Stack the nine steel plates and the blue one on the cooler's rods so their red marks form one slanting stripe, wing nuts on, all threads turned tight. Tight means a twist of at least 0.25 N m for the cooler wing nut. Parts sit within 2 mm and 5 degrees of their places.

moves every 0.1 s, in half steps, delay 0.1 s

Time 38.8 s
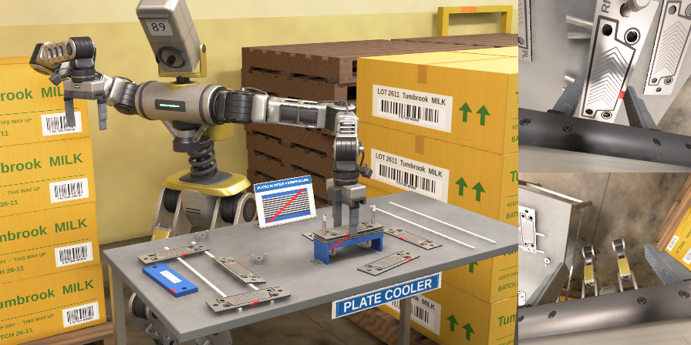C514 R378584712500600500414500552110e336541769 L553647662500600500549500413058e558584734

hold
hold
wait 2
L500462500
L503424501500504500500
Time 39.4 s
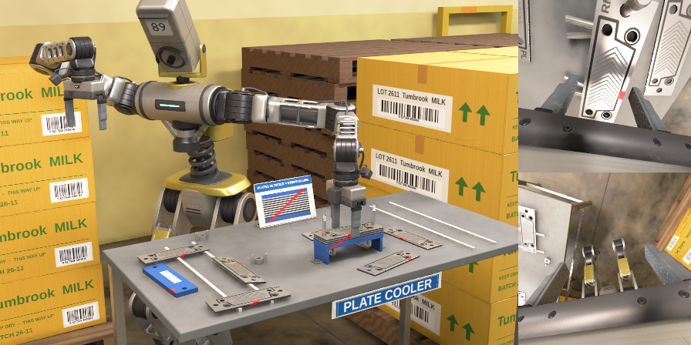C514 R378584712500600500414500552110e336541769 L553646663500600500549500413074e558584734

L515406512500522500500e502502512
L531406521500544500500
L552432533500560500500
L569466546502568499500
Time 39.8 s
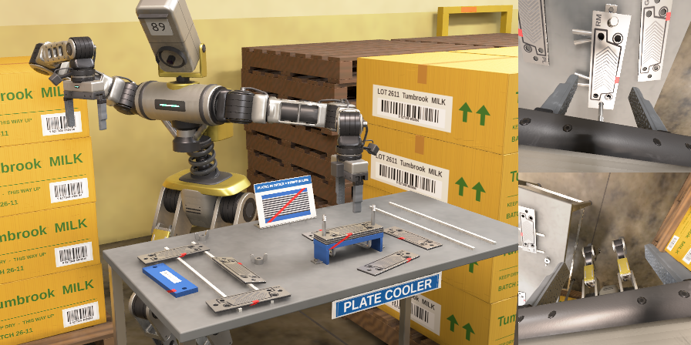C514 R378584712500600500414500552110e336541769 L558626666500600499527499404074e559583738

L582490554502572499500e507480551
L590506558500572500500e505482551
L593512561500572500500e502496544
L591518562500574500500e500502538
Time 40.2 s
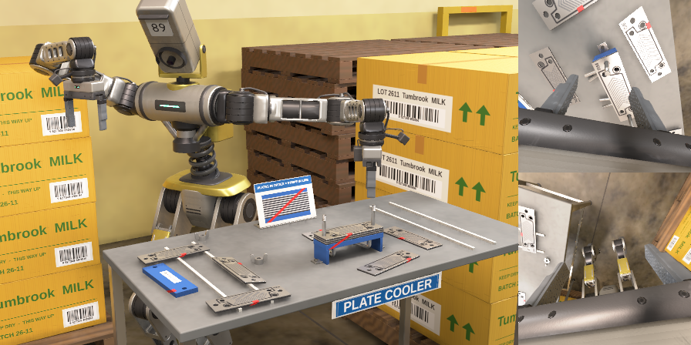C514 R378584712500600500414500552110e336541769 L576625678500600500474499403074e560581749

L590524560500574500500e500502530
L587534557502572499500
L571562547501564497500
L554586534499554498500
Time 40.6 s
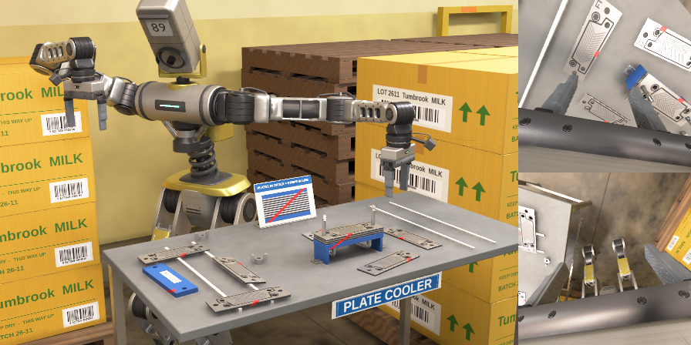C514 R378584712500600500414500552110e336541769 L595632691499600500428500430074e559582754

L532594521500534500500
L513590508
L503570501
L500548500
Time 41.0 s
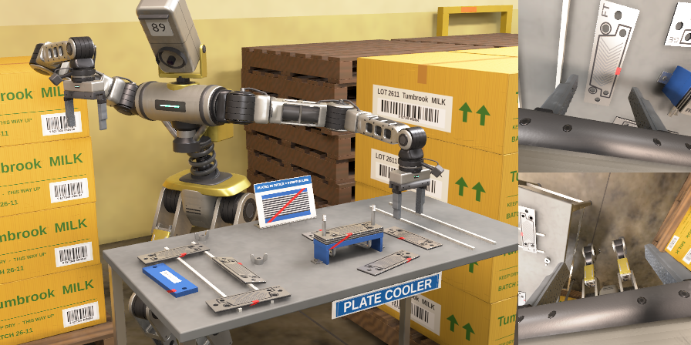C514 R378584712500600500414500552110e336541769 L601652695499600500415500447074e559589752

L500524500
L500508500
hold
hold
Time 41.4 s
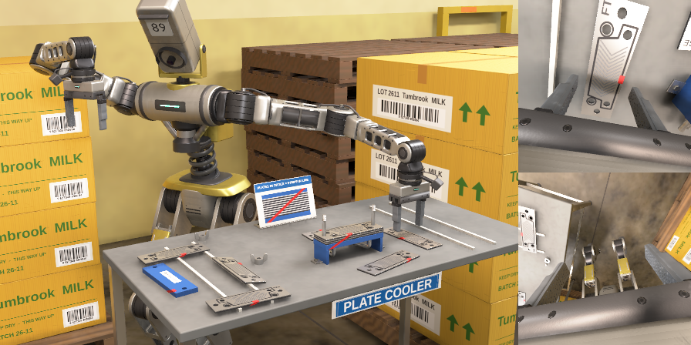C514 R378584712500600500414500552110e336541769 L601656695500600500416500446074e559590752

L500514500
L500530500
L499530498
L499522498
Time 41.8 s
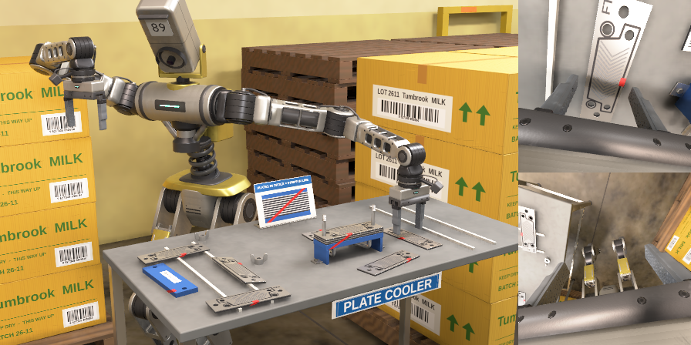C514 R378584712500600500414500552110e336541769 L601661695500600500416500446074e558592751

L500514500
L500508500
hold
hold
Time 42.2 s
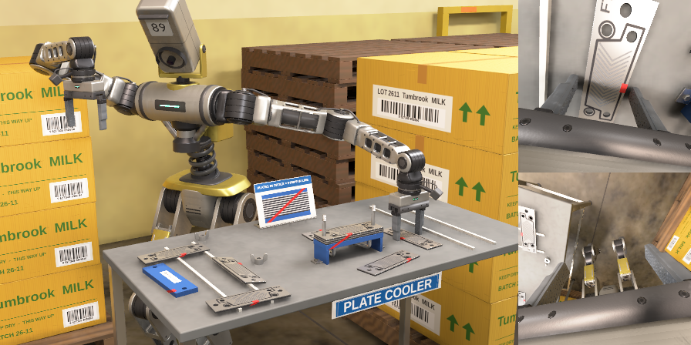C514 R378584712500600500414500552110e336541769 L601663695500600500416500446074e558593751

L500500500500500500465
hold
hold
hold
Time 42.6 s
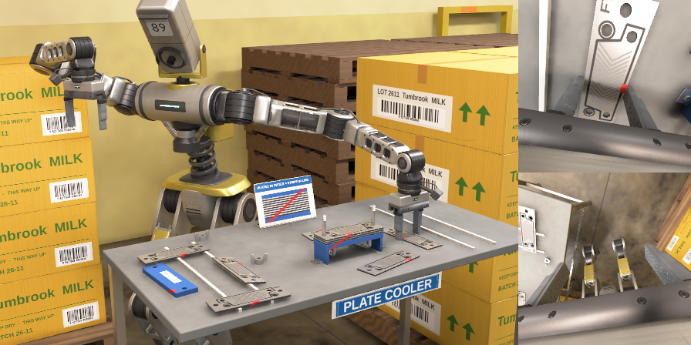C514 R378584712500600500414500552110e336541769 L601663695500600500416500446057e558593751

hold
L500494500
L500484500
L498470501
L498460501
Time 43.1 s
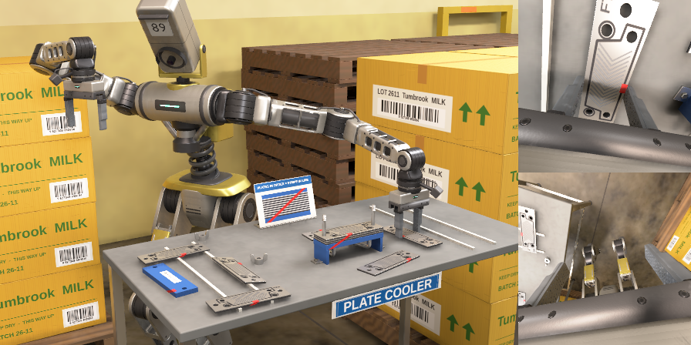C514 R378584712500600500414500552110e336541769 L601660695500600500416500446057e558591751

L500456500
L500462500
L500478500
hold
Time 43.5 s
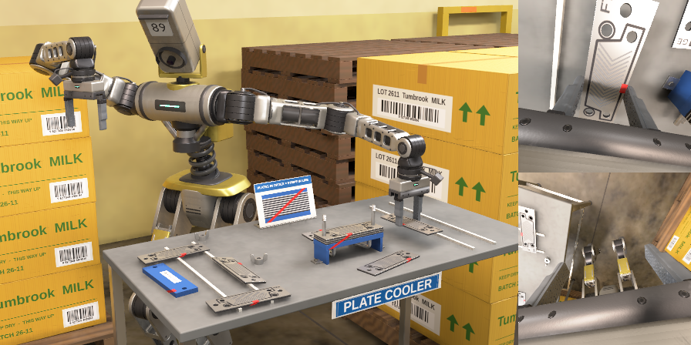C514 R378584712500600500414500552110e336541769 L601652695500600500416500446057e559588753

hold
hold
L499464498
L497426497499496498500
L485404493500478500500e502476506
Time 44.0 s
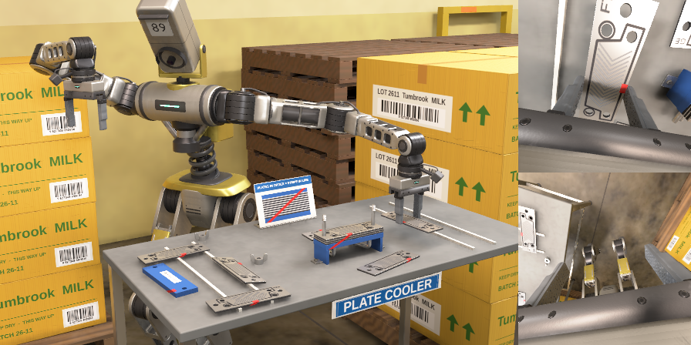C514 R378584712500600500414500552110e336541769 L601647695500600500416500446057e559585754

L473404484500456500500e502478499
L456426471500440500500e502476495
L442452461500432500500e501488491
L431472454500430500500
